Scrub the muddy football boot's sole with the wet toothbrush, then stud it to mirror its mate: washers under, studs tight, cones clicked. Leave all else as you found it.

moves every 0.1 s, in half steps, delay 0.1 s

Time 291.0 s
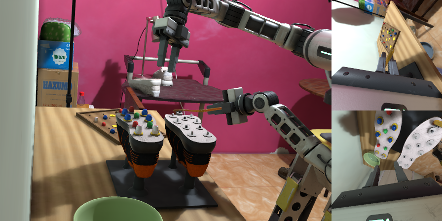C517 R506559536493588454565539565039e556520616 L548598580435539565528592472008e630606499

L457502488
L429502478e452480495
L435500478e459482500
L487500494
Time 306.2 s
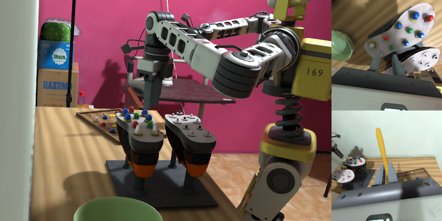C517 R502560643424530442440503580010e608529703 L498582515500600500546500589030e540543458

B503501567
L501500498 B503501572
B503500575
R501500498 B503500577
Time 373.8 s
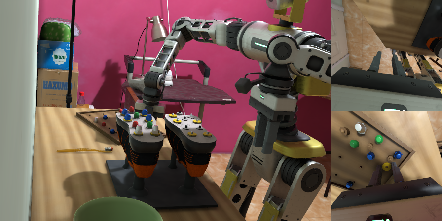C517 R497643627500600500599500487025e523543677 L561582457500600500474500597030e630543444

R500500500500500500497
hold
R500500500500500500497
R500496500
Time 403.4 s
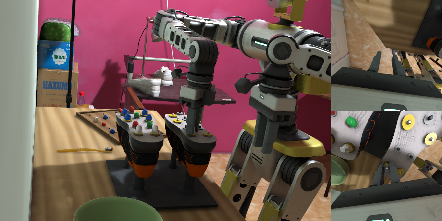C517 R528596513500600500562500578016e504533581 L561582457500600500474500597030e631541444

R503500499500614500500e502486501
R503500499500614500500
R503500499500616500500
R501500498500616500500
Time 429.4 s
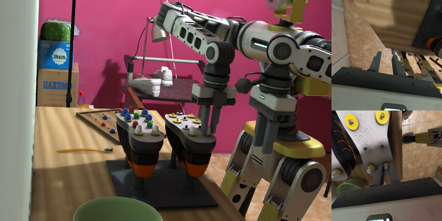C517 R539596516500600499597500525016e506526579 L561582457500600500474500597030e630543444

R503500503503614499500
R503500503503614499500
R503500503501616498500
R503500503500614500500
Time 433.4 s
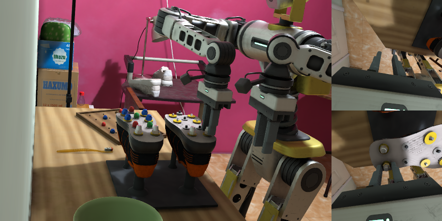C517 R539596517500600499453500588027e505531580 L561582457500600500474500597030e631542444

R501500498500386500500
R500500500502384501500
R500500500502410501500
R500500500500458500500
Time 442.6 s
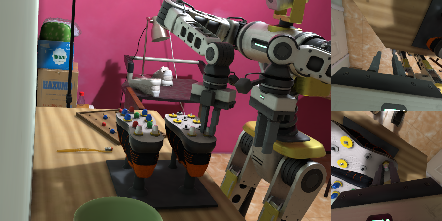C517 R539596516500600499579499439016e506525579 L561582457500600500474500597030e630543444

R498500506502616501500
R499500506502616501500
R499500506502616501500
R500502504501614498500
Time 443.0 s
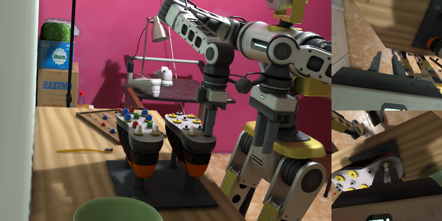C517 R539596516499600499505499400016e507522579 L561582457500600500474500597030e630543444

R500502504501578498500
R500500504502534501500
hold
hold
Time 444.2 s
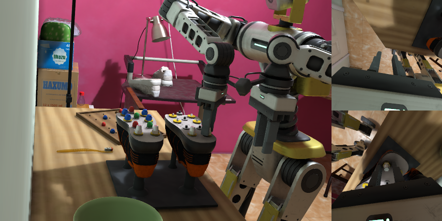C517 R539596517499600500460500408029e508519578 L561582457500600500474500597030e630543444

hold
R501482503
R500456504
R491440526500490500500
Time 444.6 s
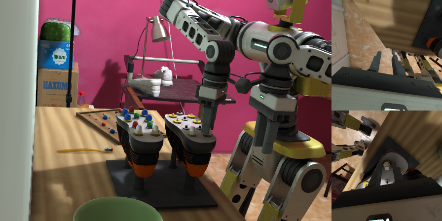C517 R539594517499600500460499408029e508519579 L561582457500600500474500597030e630543444

R476438560501472498500
R466450588501462498500
R459470604502458501500
R457486610502458501500
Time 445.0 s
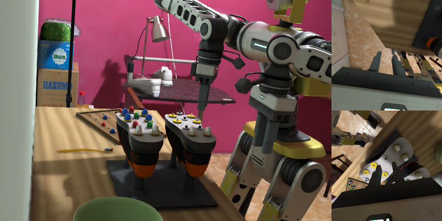C517 R533582531500600500481500402029e503512592 L561582457500600500474500597030e630543444

R456494612502458501500
R456504612502456501500
R458514613503456499500
R459526611503458499500
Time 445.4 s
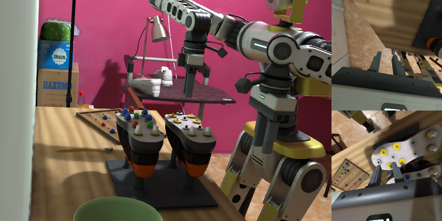C517 R523581556499600500513500401029e498514619 L561582457500600500474500597030e630543444

R458538606501458498500
R460548603502458501500e527540614
R461556601502458501500e538540608
R462560597502458501500e546544600
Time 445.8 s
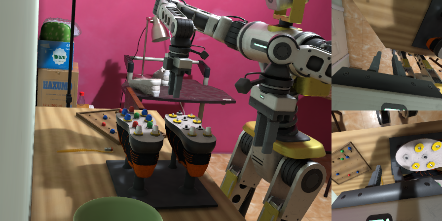C517 R514590579499600500544500410029e501522646 L561582457500600500474500597030e630543444

R464560598502458501500
R462560597500458500500
R463560595500456500500
R463560595502456501500
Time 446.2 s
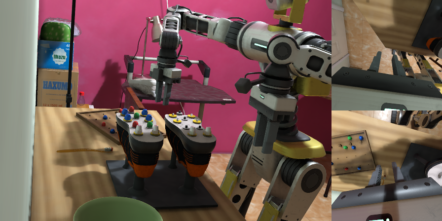C517 R506603600500600500570500428029e514532668 L561582457500600500474500597030e630543444

R462560597502458501500
R462560597502458501500
R462560597500458500500
R465556592500460500500
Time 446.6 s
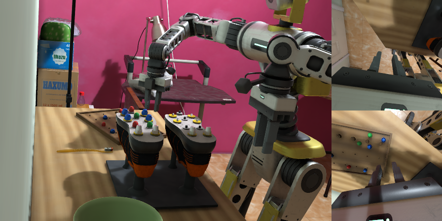C517 R498617622500600500589500454029e528538681 L561582457500600500474500597030e630543444

R469554581502462501500
R477554558501470503500
R486554533499480502500
R494546513500488500500
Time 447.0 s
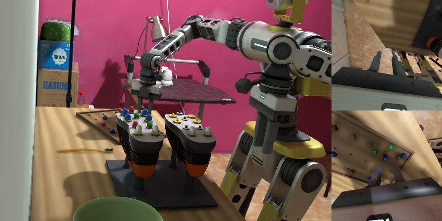C517 R492629637500600500597501478029e535540684 L561582457500600500474500597030e630543444

R498534504
R500518500
R500506500
hold
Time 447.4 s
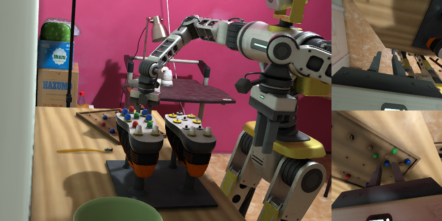C517 R491636638500600500598500481029e532541683 L561582457500600500474500597030e630543444

hold
hold
R500516496500498500500
R500534491
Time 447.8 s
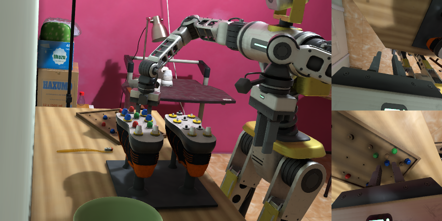C517 R491636638499600500598501481029e532541683 L561582457500600500474500597030e630543444

R499536493
R499528497
hold
R500504500
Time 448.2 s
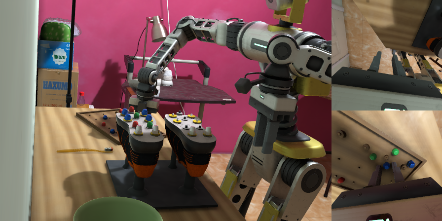C517 R491643637500600500598500482029e527542680 L561582457500600500474500597030e630543444

hold
hold
R502500501498500499495
hold
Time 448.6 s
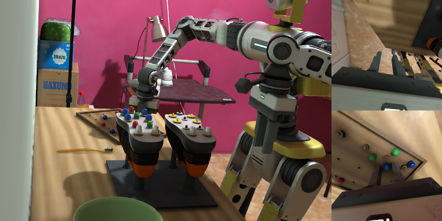C517 R491643637500600500598500482029e527542680 L561582457500600500474500597030e630543444

R500500500500500500495
R500500500500500500495
R500500500500500500495
R500500500500500500495
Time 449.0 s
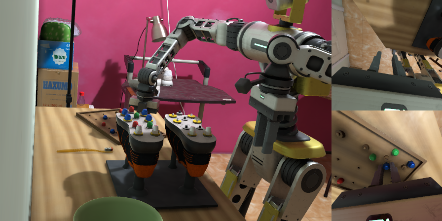C517 R491643637500600500598500482019e527542680 L561582457500600500474500597030e630543444

R500500500500500500495
hold
R500496500
R500472500500498500495
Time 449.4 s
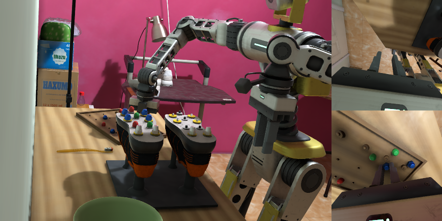C517 R491643637500600500598500482016e527542680 L561582457500600500474500597030e630543444

R500446496500492500500
R505428478500468500500
R511422459500444500504
R517426442503432499500
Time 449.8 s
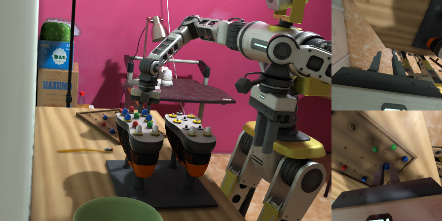C517 R492630634500600499600500499016e532541683 L561582457500600500474500597030e630543444

R520436428503428499500
R521440422501426498500
R523442423499426497500
R523442423498428499500
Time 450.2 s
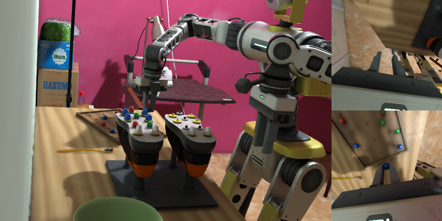C517 R496617620500600500589500545016e528539680 L561582457500600500474500597030e630543444

R523442423500428500500
R521442422500428500500e445478450
R521442422501428498500e444470448
R523442423501428498500e446468439
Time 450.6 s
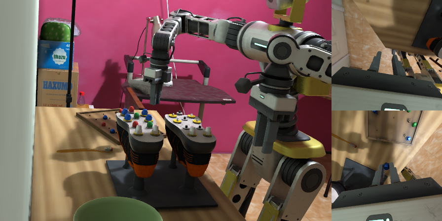C517 R501603601500600500545500589016e517536672 L561582457500600500474500597030e630543444

R523442423500428500500
R522444420498428499500
R522448418499428497500
R524456414500428500500
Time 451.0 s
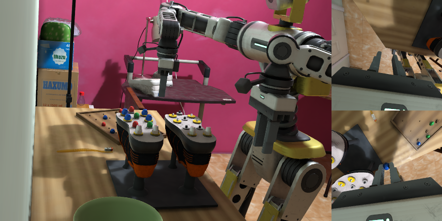C517 R506590583500600500491500600016e506529657 L561582457500600500474500597030e630543444

R524464410500428500500e464470406
R525476406500428500500e470474402
R526486405498426499500
R526494405498426499500
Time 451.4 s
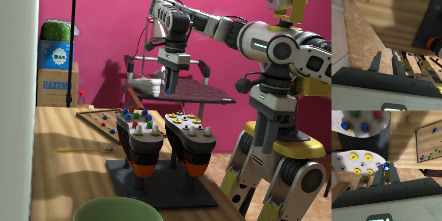C517 R512583563500600501440499580016e498523636 L561582457500600500474500597030e630543444

R527502407500430500500
R524510414500434500500
R520520428498442499500
R511534455498458499500
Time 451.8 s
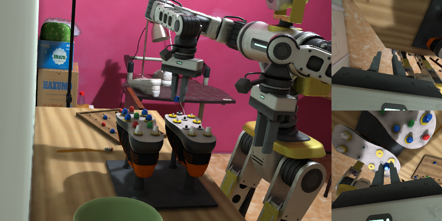C517 R518584544500600502408499539016e495524614 L561582457500600500474500597030e630543444

R505544478497476501500
R501538494497490501500
R500526500e500508496
R500514500e500500500
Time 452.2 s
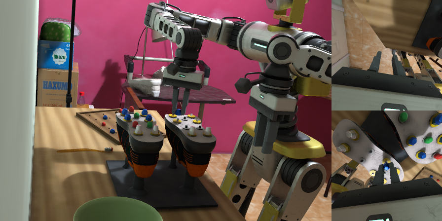C517 R519592539500600500403500523016e495529607 L561582457500600500474500597030e630543444

R500506500500500500500
hold
hold
hold
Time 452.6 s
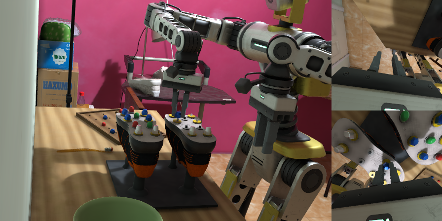C517 R519594539500600500403500523016e495529607 L561582457500600500474500597030e630543444

hold
R500504500
R500506500
R500508500
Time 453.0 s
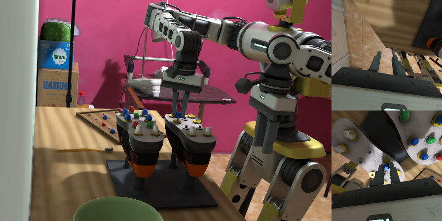C517 R519594539500600500403500523016e495529607 L561582457500600500474500597030e630543444

R500510500
R500510500
hold
hold
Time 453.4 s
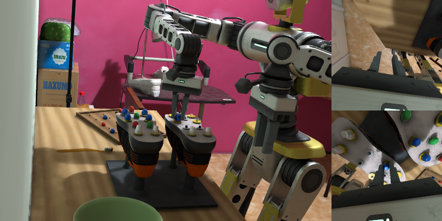C517 R519596539500600500403500523016e495530607 L561582457500600500474500597030e630543444

R502502501500546500490
R502502501500592500500
R503502499500606500500
R503502499500608500500
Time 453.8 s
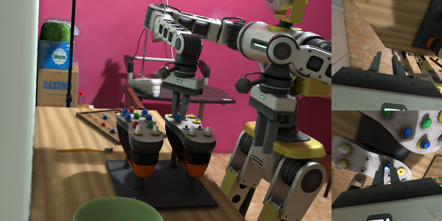C517 R519596539500600500421500562016e495530606 L561582457500600500474500597030e630543444

R503502499500610500500e501492498
R501502498500608500500
R501504498500608500500
R501504498500608500500
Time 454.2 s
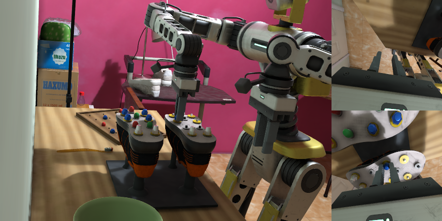C517 R520596538500600500491500600016e496529606 L561582457500600500474500597030e630543444

R499504497500608500500e501492498
R499504497498608499500
R499504497498608499500
R498504499500606500500
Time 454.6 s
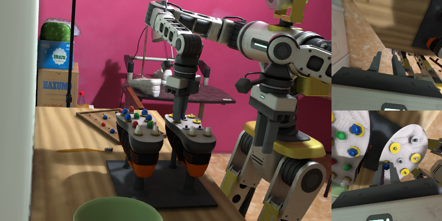C517 R519596538500600500567500574016e496528605 L561582457500600500474500597030e630543444

R498504499500606500500e502492496
R498504499500608500500
R498504499500608500500
R497504501500608500500
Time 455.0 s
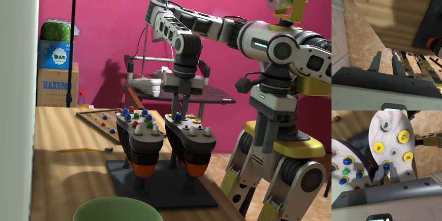C517 R519596538500600500600500502016e496526605 L561582457500600500474500597030e630542444

R497504501500608500500e503490499
R497504501500608500500
R497504503500606500500
R498504504500606500500
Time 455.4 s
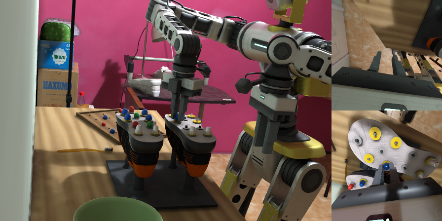C517 R518596538500600500570500429016e496524605 L561582457500600500474500597030e630543444

R498504504500608500500
R498504504500608500500e503488499
R498504504500608500500
R500504504500608500500
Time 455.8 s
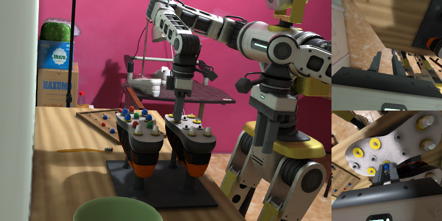C517 R518596538500600500497500400016e497522605 L561582457500600500474500597030e630543444

R500504504500608500500
R501504503501600498500
R501504503501562498500e503490497
hold
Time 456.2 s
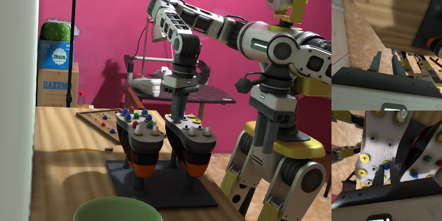C517 R518596539500600500429500429016e497521605 L561582457500600500474500597030e630543444

R499504502502504501500
hold
hold
R500500500500500500500
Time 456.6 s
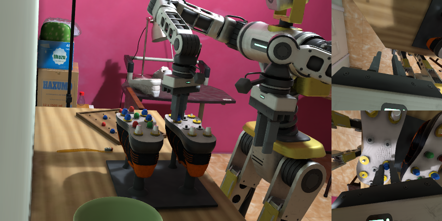C517 R518596539500600500426500433016e498519605 L561582457500600500474500597030e630543444

hold
hold
hold
R500500500500500500511
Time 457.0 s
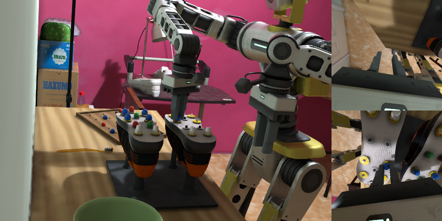C517 R518596539500600500426500433016e498519605 L561582457500600500474500597030e630543444

hold
hold
hold
R500500500500496500500
